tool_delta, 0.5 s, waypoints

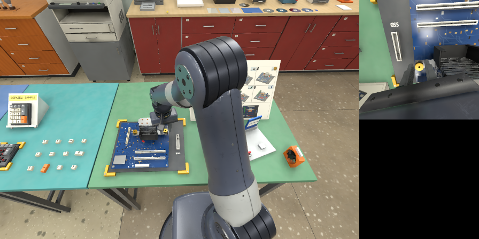R -66 631 428, 0 100 -2, -96 0 -28, 29. Base. Head 0 52. Camera 688, 0 79 62, 100 0 0

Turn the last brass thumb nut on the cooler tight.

R500500501499500499471 B500500500
